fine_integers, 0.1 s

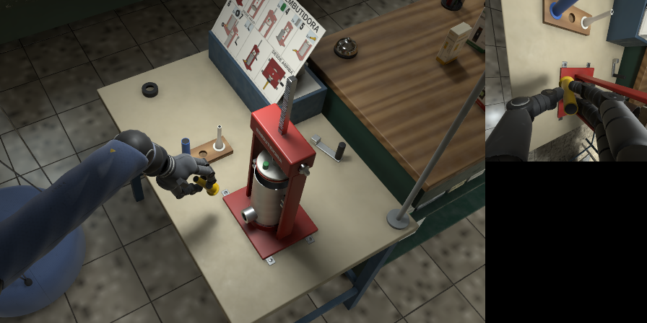R 799 -192 183, 46 28 -84, 72 44 54, 5, tips 0 -14 176, 15 14 178, -15 14 178. Base. Camera 847 -966 1387, 5 58 -81, 100 0 5
79919,-19164,18315,13523,24270,7033,528,0,-1422,17598,1517,1350,17778,-1517,1361,17779,0,0,0

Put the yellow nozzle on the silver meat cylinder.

78949,-22323,15902,16999,21596,9542,0,0,410,16782,1517,-161,17170,-1517,-150,17171,0,-1,3
